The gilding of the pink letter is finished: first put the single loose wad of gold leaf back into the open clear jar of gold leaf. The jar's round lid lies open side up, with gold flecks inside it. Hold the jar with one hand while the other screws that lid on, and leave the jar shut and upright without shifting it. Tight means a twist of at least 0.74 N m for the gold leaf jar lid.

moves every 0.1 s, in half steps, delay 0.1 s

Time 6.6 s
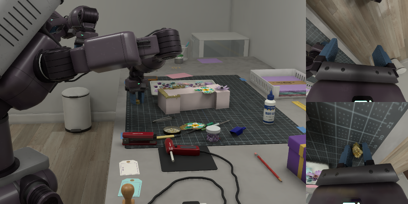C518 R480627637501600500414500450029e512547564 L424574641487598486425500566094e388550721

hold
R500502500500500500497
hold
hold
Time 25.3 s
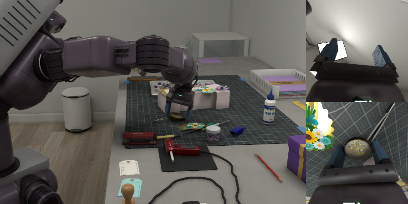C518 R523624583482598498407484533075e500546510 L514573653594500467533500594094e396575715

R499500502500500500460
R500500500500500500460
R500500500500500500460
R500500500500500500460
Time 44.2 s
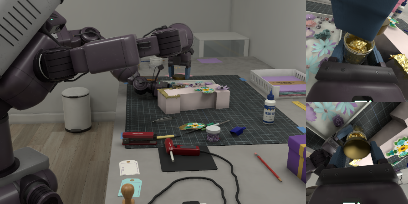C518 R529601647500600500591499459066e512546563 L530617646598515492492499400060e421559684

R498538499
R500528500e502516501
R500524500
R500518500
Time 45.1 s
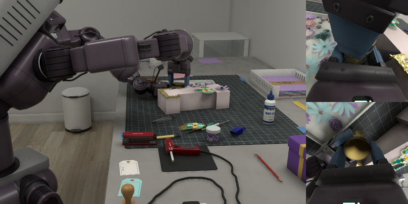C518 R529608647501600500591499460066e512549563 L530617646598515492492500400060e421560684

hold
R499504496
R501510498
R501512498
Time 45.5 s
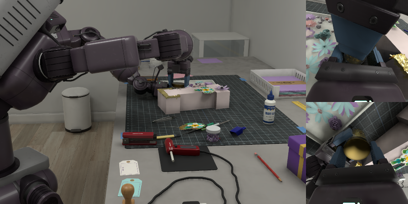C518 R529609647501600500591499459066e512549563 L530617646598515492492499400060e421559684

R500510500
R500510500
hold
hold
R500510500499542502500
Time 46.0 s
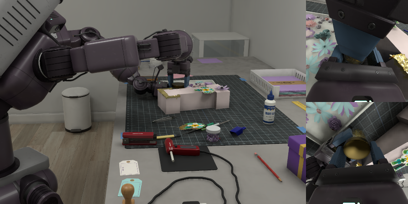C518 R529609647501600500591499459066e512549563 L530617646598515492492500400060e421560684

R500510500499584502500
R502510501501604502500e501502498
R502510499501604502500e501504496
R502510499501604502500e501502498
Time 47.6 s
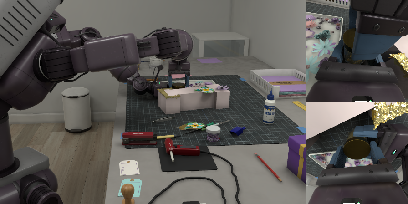C518 R528610647499600499400499500066e512547564 L530617646599514491491500400060e421560684

R502506499499606498500e499498496
R501506498499606498500
R501506498499598498500
R501504498499564498500
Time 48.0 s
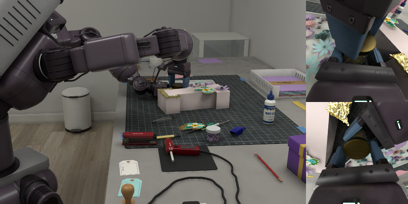C518 R529610647500600500427499568066e512546563 L530617646599514491491499400060e421560684

R501504498498526499500
hold
hold
R501504498498502499510
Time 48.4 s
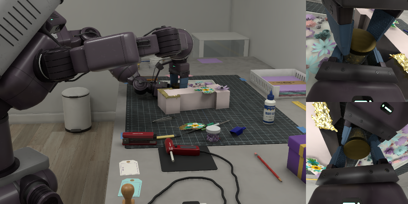C518 R529610647500600501449499586066e511546563 L530617646599515491491499400060e421560684

R501504498498500499509
hold
hold
hold
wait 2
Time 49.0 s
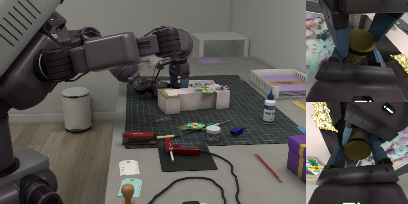C518 R529610646500600500448500586075e511546563 L530617646598515492492500400060e421559684

R500492500
R500484500498494499500
R500486500500460500500
R500496500500422500500e501506496
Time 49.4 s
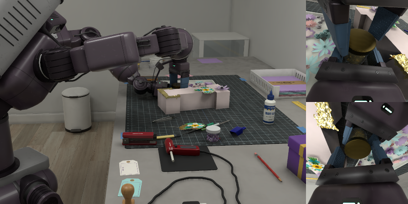C518 R529609646500600500447501585075e511545563 L530617646598515492492500400060e421559684

R500502500500402500500
R500502500500398500500
R500500500500396500500
R501502498500404500500e502508501
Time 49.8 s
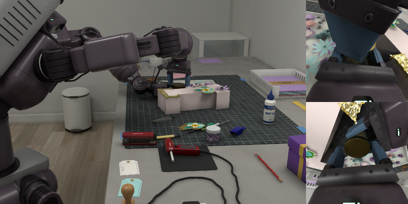C518 R529608647500600500407500537075e512546563 L530617646598515492492500400060e421559684

R500508500500438500500
R500516500
hold
hold
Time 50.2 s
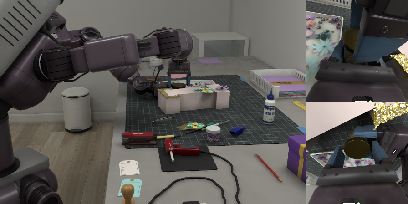C518 R529609646500600500400500491075e512547563 L530617646598515492492500400060e421559684

hold
R500502500500500500460
R500502500500500500460
R500502500500500500460
R500500500500500500460
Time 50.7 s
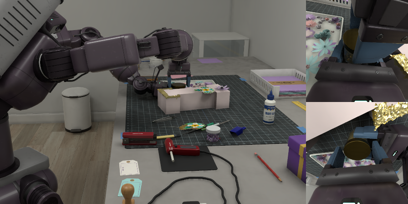C518 R529610646500600500400500491073e512547563 L530617646598515492492500400060e421560684

R500500500500500500490
R500500500500500500490
R500500500500506500490
R500500500500532500500
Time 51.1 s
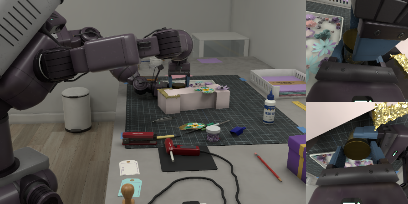C518 R529610646500600500400500492067e512547563 L530617646599515492492500400060e421560684

R500500500500562500500
R500500500500578500500
R502500501500580500500e500500500
R502500501500580500500
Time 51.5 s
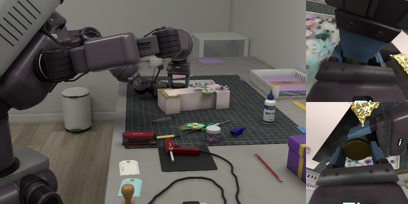C518 R529610646500600500406500535067e512546563 L530617646598515491491500400060e421560684

R502500501500576500500
R502498501500550500500
R502498501501524498500
hold
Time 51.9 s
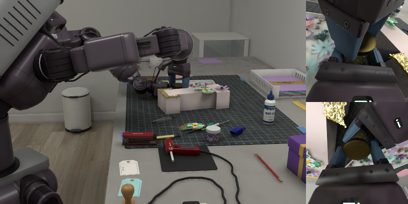C518 R529610647500600500427500568067e512546564 L530617646598515489489500401060e421560685

hold
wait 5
R501498498500516500500
R501498498500522500500
R502498501500518500500
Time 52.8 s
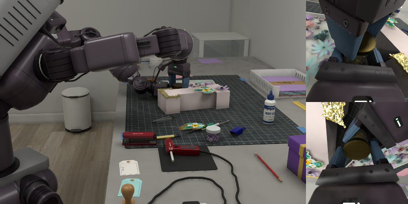C518 R529610646500600500429500570068e512546563 L530617646598515489489499401060e421560685

hold
hold
hold
R500498500498518499500
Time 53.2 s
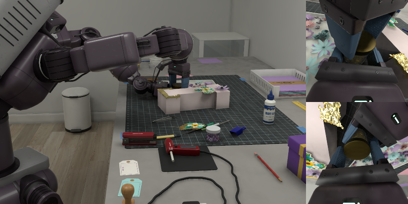C518 R529610646500600500433500574067e512546563 L530617646598515489489500401060e421560685

R500498500498528499500
R502498501500522500500
hold
R502498499500506500500
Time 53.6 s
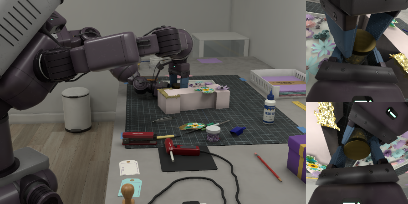C518 R529610647500600500442500581066e511546564 L530617646598515490490500401060e421560684

hold
R500498500
R500498500500504500510
R500500500500504500509
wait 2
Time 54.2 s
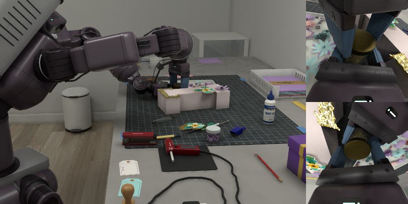C518 R529610646500600500442500582076e511545564 L530617646598515491491499400060e421560684

R500498500
R500494500
R500488500500496500500
R500490500500476500500e501504496
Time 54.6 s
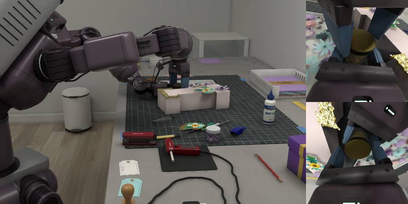C518 R529609646500600500443500582075e511545564 L530617646599515492492500400060e422560684

R500496500500454500500e501508498 Le502492494
R500502500500442500500
R500502500500444500500
R500510500500464500500
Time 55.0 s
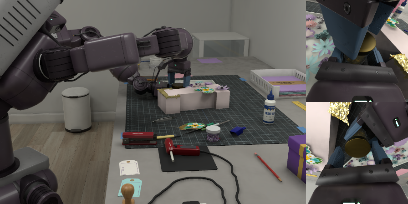C518 R529608646500600500420500560075e512546563 L530617646599515492492500400060e422559683

R502514501
R500510500
hold
hold
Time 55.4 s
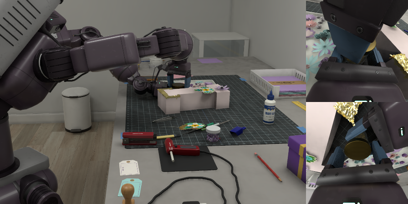C518 R529610646500600500414500551075e512546563 L530617646599515492492500400060e422559683

R502500501500500500460
R502500501500500500460
R500500500500500500460
R500500500500500500460
R502500499500500500490
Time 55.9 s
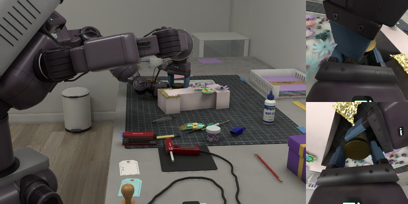C518 R529610647500600500414500551066e512546564 L530617646599515492492500400060e422559683

R502500499500500500490
R502500501501506498490
R502500501501528498500
R502500501500550500500
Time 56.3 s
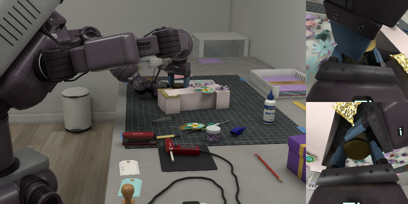C518 R529610646500600500415500552066e512546563 L530617646598515490490500400060e422559683

R502500501500546500500
hold
hold
hold
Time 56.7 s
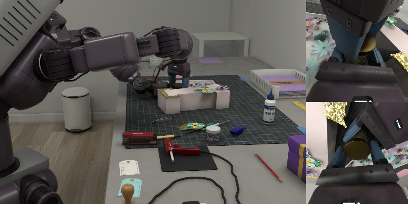C518 R529610646500600500426500567066e511546564 L530617646598515488488500401060e421559684

hold
hold
R502500501501512498511
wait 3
R500492500 L500502500499500502516
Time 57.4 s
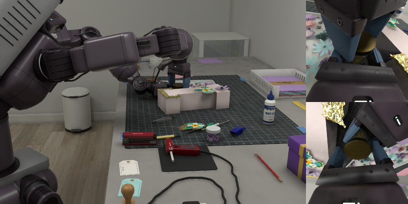C518 R529610646501600500429500570077e511546563 L530617646599515492492500400060e422559683

R500472500
R500446500e500492494
R500426500
R501416498
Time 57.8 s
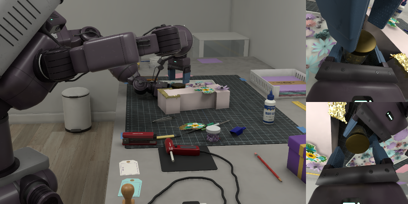C518 R529602647501600500430500571077e511544563 L530618646598515491491499400075e422559683

R500412500
R498426499 L490496499
R500446500 L470496502
R500466500 L449488505
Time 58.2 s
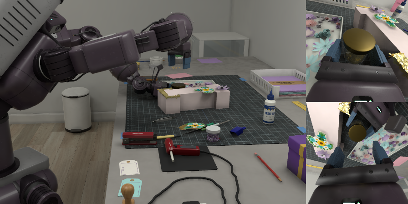C518 R529586646501600500430500571077e510540561 L528617646598516491491499400076e421558684

L432480507
L426470505
L434458505
L448454503e470460535
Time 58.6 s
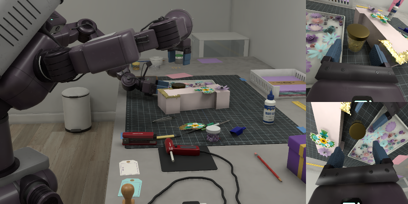C518 R529583646501600500430501571077e510538562 L514612648598516491491499400076e416550692

R500498500 L463458500e473476532
L477474500500500500500
L491488502
hold
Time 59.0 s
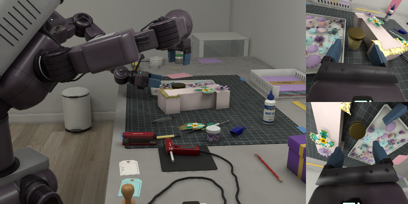C518 R529583646501600500430501571077e510538562 L507605648598516492492500400076e411544698

R500500500
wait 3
R500502500
hold
hold
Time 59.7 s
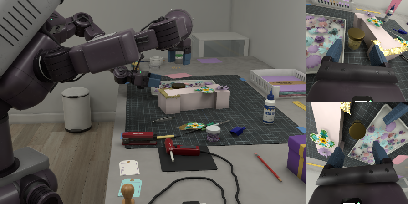C518 R529583646501600500430501571077e510538562 L507605648598516492491500400076e411543698

hold
hold
hold
hold
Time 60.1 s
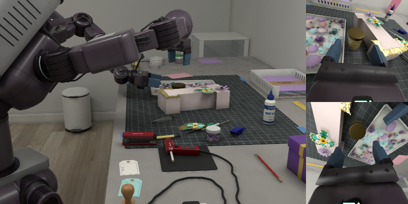C518 R529583646501600500430501571077e510538562 L507605648598516491491500400076e411543698

hold
hold
hold
hold
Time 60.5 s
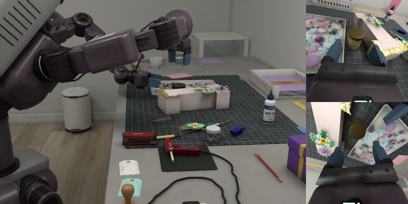C518 R529583646501600500430501571077e510538562 L507605648598516491491500400076e411543698

done
